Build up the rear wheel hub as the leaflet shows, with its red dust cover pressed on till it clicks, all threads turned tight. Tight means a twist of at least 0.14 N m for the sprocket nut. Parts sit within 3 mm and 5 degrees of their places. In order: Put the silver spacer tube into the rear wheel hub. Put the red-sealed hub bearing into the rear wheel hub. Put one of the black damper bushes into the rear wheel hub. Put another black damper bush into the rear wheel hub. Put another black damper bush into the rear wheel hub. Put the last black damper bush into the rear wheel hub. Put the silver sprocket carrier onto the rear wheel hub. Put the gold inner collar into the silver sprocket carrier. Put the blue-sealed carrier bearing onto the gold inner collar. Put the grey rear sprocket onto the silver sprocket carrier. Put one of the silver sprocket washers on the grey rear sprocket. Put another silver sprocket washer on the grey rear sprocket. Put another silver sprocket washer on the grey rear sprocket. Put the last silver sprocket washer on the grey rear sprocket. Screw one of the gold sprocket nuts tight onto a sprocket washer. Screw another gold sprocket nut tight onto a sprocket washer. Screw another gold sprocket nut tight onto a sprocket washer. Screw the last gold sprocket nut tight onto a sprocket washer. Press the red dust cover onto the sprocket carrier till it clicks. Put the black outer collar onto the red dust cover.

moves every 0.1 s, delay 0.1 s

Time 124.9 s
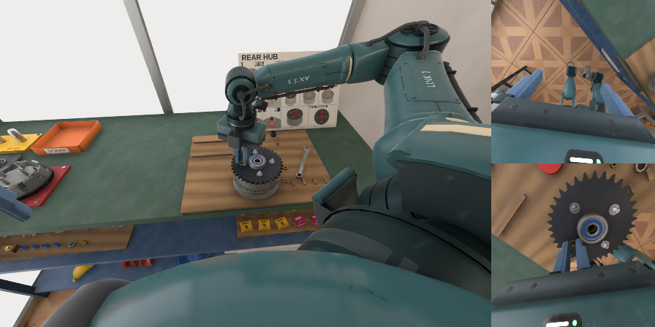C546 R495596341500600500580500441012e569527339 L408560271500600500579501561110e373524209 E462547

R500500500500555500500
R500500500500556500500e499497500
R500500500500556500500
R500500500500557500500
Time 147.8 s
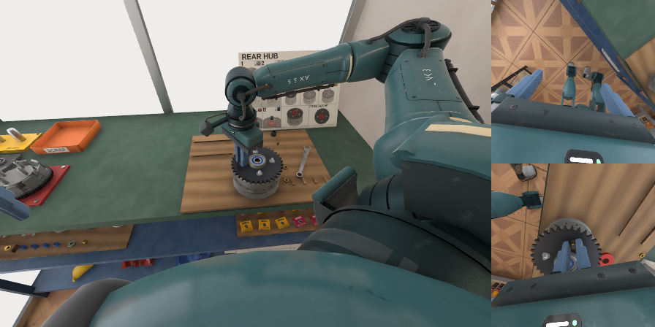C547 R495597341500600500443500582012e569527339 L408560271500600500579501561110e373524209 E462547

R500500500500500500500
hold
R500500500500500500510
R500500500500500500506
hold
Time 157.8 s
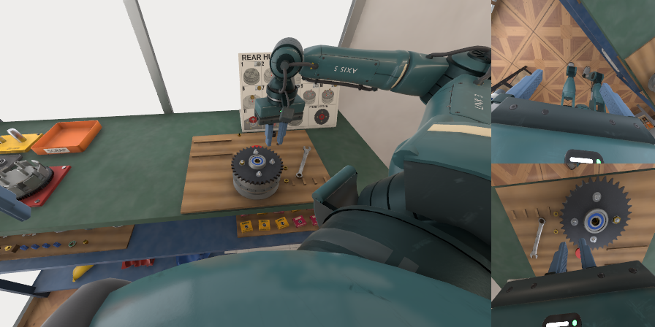C546 R521587352500600500409500460023e592536326 L408561271500600500579501561110e373524209 E462547

R526517511501447500500
R523521509501447500500
R518525507500447499500
R514529506500446500500
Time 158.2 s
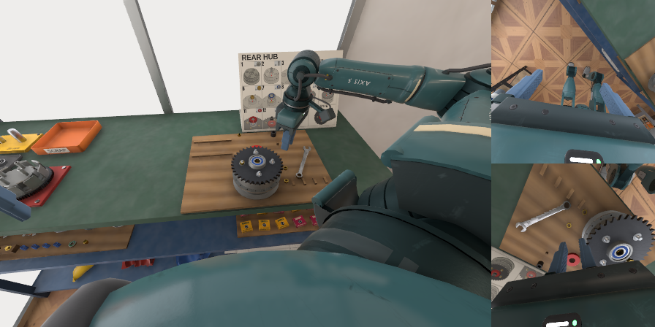C546 R531596356500600500462500407023e597540320 L408561271500600500579501561110e373524209 E462547

R509531504500446500500
R506531502500448500500
R503529501500456500500
R502525500500466500500
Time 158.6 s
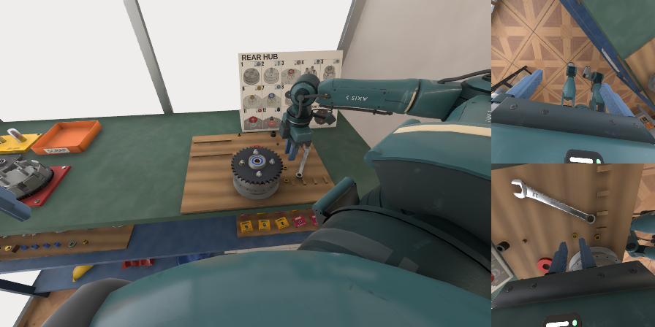C546 R534609357500600500533500406023e598541320 L408561271500600500579501561110e373524209 E462547

R501515500501481500500
R500506500500493500500
hold
R500500500500500500500
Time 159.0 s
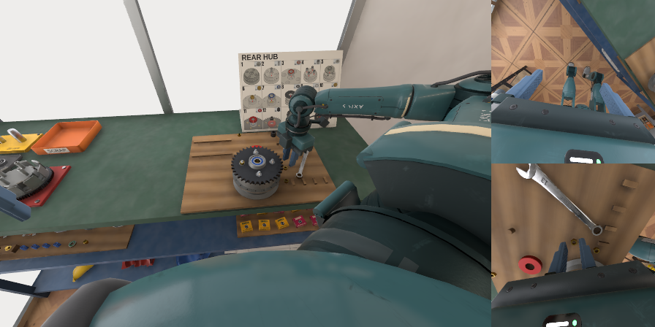C546 R534613357500600500549500413023e597541320 L408561271500600500579501561110e373524209 E462547

hold
hold
hold
R497505498
R495511497
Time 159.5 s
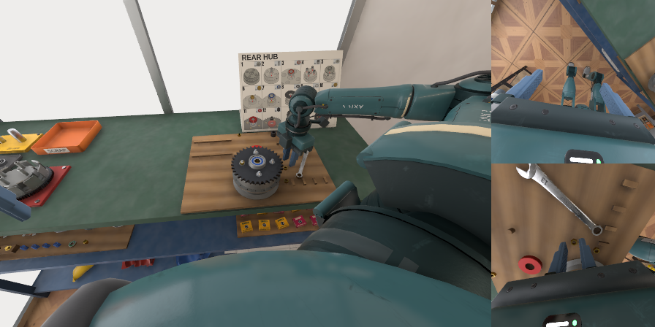C546 R534613357500600500549500413023e597541320 L408561271500600500579501561110e373524209 E462547

R496515497
R498516498
R499511499
R500505500
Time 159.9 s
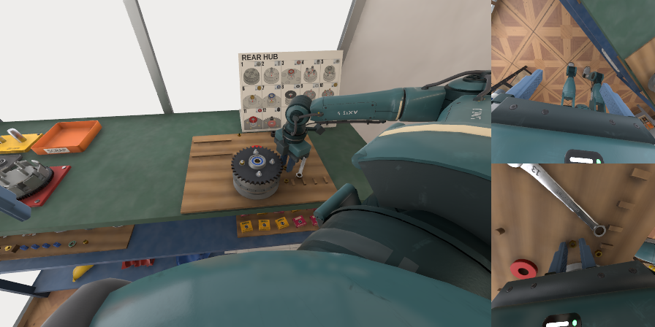C547 R533619356500600500549500413023e595541322 L408561271500600500579501561110e373524209 E462547

hold
R500501500
R500500500500500500477
R500500500
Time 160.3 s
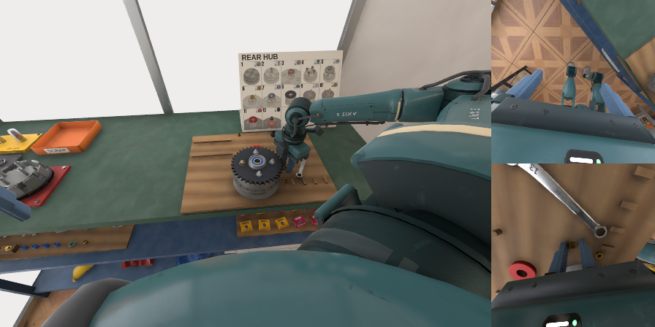C547 R533620356500600500549500413018e595541322 L408561271500600500579501561110e373524209 E462547

hold
hold
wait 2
R500489500500493500500
R500477500500485500500
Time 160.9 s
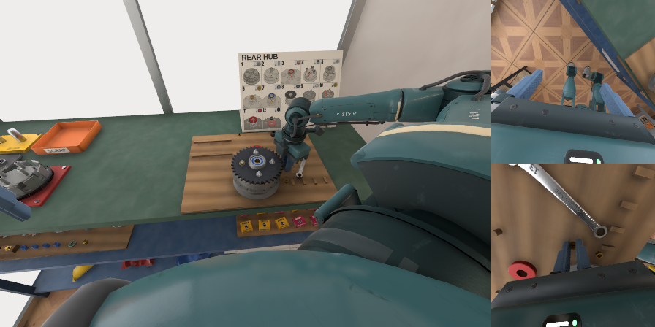C547 R533619356500600500550500413012e596541322 L408561271500600500579501561110e373524209 E462547

R498465499500474500500
R496459497500465500500
R492456494500461500500
R488457491500460500500
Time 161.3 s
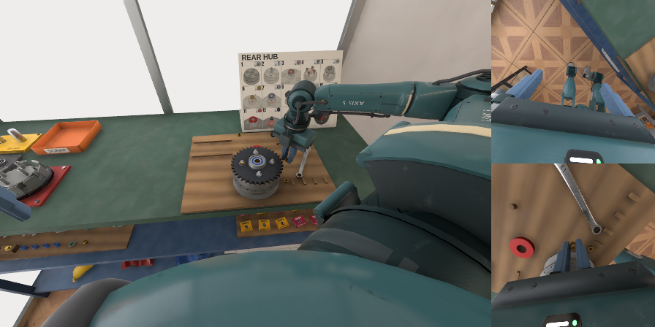C547 R532604355500600500581500441012e598540320 L408561271500600500579501561110e373524209 E462547

R482464485500460499500
R476473481500461499500
R473489478499464500500
R474502479499468500500
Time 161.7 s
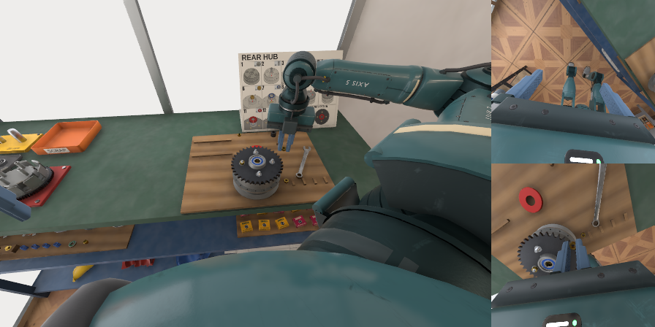C546 R523590348500600501600500495012e593538325 L408561271500600500579501561110e373524209 E462547

R483509486499479500500
R493509494500490500500
R499506499
hold
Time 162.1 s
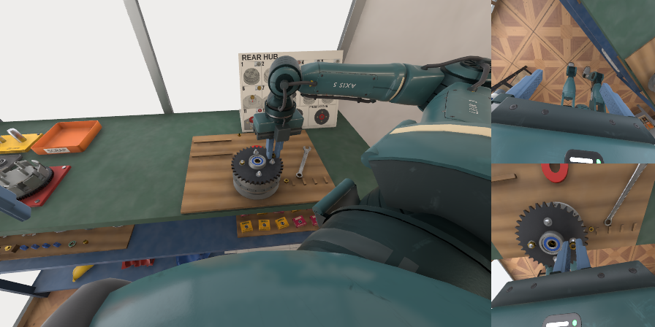C547 R517593343500600500598499521012e590538327 L408561271500600500579501561110e373524209 E462547

hold
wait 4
R500501499
R500502498
hold
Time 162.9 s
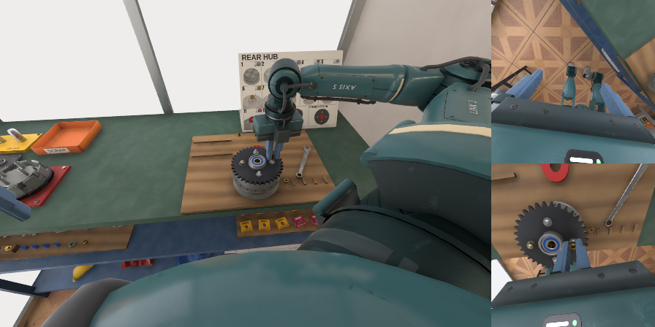C547 R517594343500600500598500521012e590538327 L408561271500600500579501561110e373524209 E462547

R500501500
hold
hold
R500504500
R500507500
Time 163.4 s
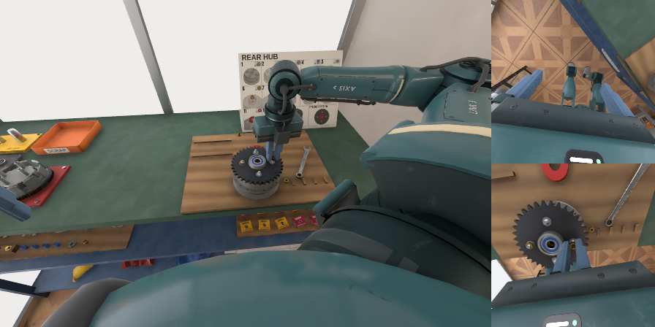C547 R517594343500600500598500521012e590538327 L408561271500600500579501561110e373524209 E462547

R500506500
R500503500
hold
hold
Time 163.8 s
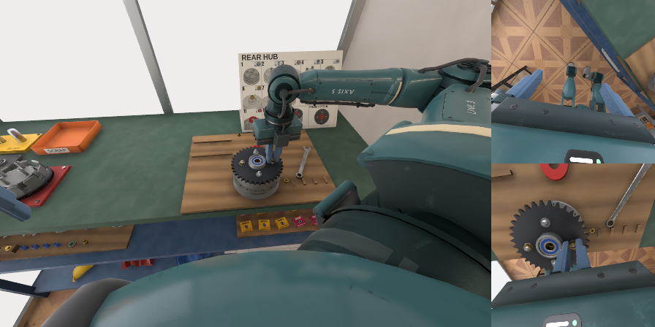C546 R517596343500600500598500521012e590539327 L408561271500600500579501561110e373524209 E462547

R500501500500522500500
R500501500500544500500e501497499
R500501500500553500500
R500501500500554500500
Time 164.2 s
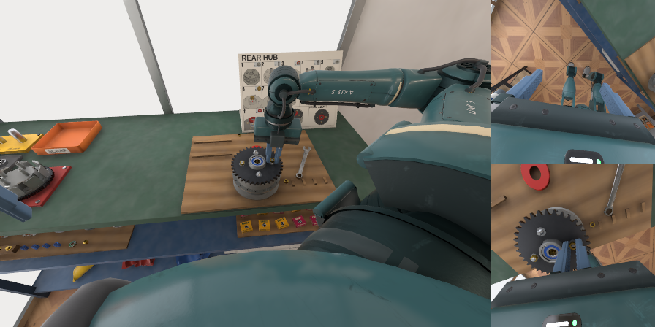C546 R517597343500600500596500471012e590539327 L408562271500600500579501561110e373524209 E462547

R500501500500555500500
R500501500500555500500
R500501500500554500500
R500501500500555500500
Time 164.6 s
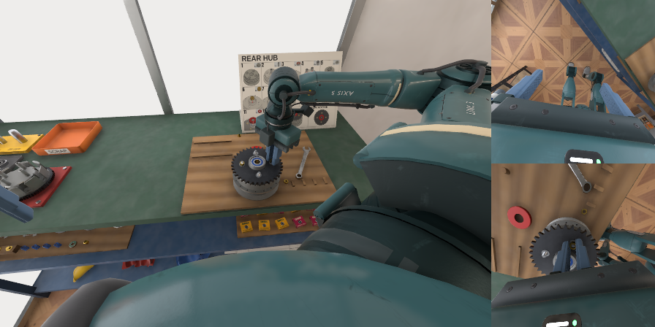C546 R518597343500600500547500412012e590539327 L408562271500600500579501561110e373524209 E462547

R500501500500554500500
R500501500500555500500
R500501500500555500500
R500501500500554500500e500497500 Le501500500
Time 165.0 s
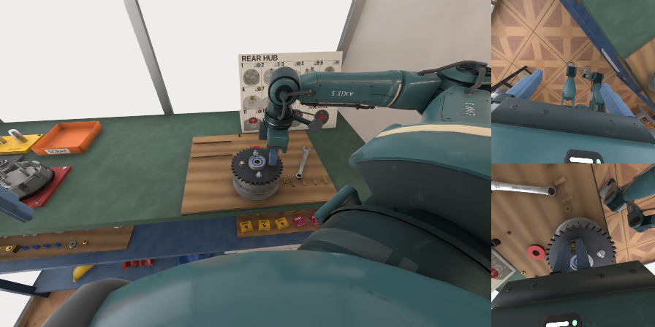C546 R518597343500600500470500404012e591540327 L408562271500600500579501561110e373524209 E462547

R500501500500554500500
R500500501500555500500
R500500501500555500500
R500500501500554500500
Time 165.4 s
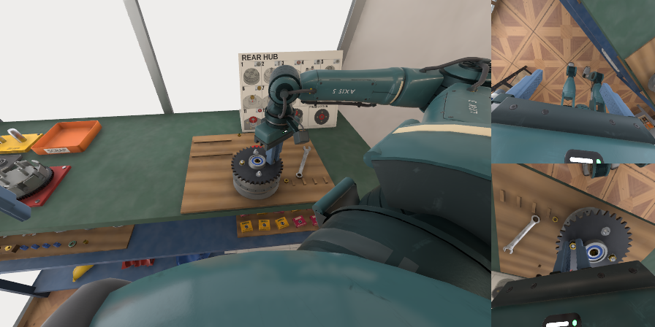C546 R518596343500600500411500454012e591538327 L408561271500600500579501561110e373523208 E462547

R500500500500554500500
R500500500500554500500
R500500500500554500500
R500500501500554500500
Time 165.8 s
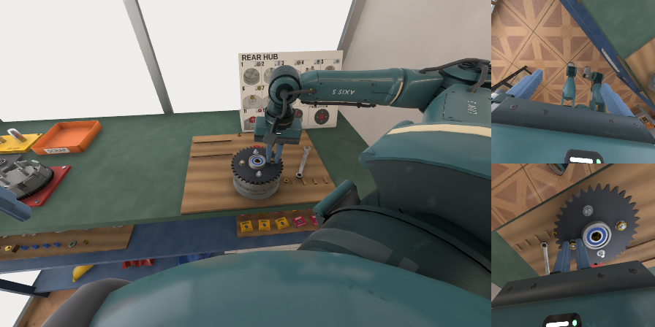C547 R517596343500600500405500531012e591539327 L408561271500600500579501561110e373523208 E462547

R500500501500554500500e500497500 Le500501500
R500500500500551500500
R500500500500533500500
hold
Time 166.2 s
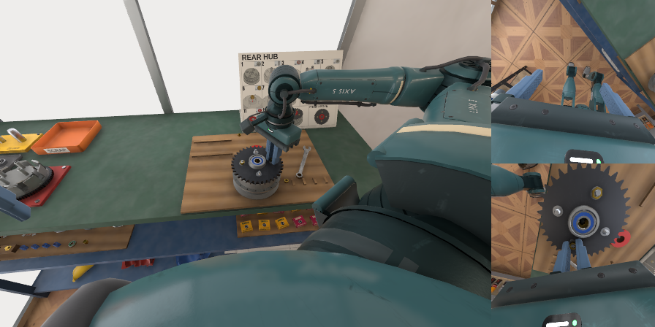C547 R517596343500600500445500583012e591538327 L408561271500600499579501561110e373523208 E462547

hold
hold
R500500500500500500510
R500500500500500500506
hold
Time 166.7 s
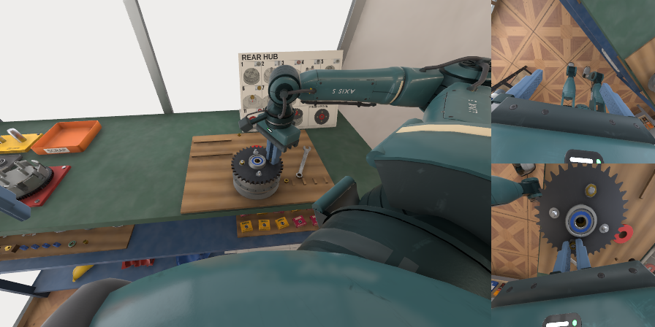C547 R517596343500600500446500584020e590538327 L408561271500600500579501561110e373523208 E462547

hold
R500498500500496500500
R500494500500488500500
R500493500500475500500
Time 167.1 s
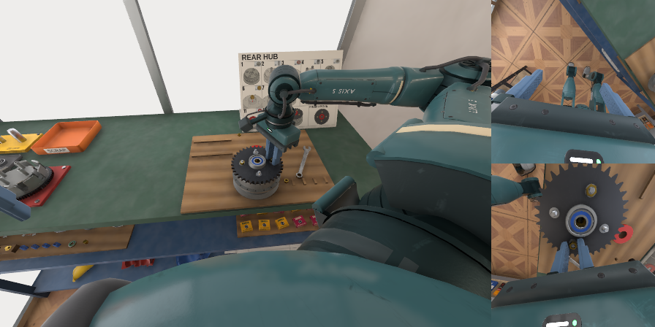C547 R517596343500600500442500582018e590538327 L408561271500600500579501561110e373523208 E462547

R501496500500459500500
R501499500500447500500
R500501500500444500500
R500500500500444500500
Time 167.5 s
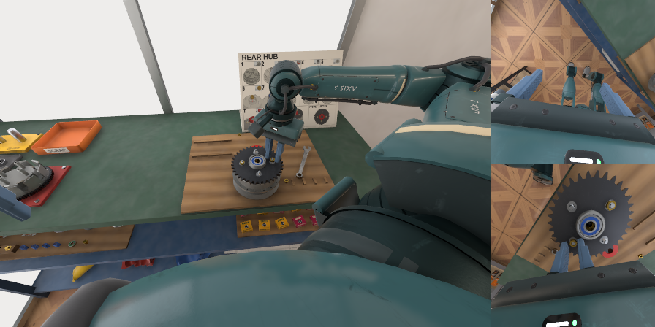C547 R518594343500600500405500532018e591538327 L408561271500600500579501561110e373523208 E462547

R500500501500443500500
R500500500500442500500
R499500500500443500500e500498499
R500500500500443500500
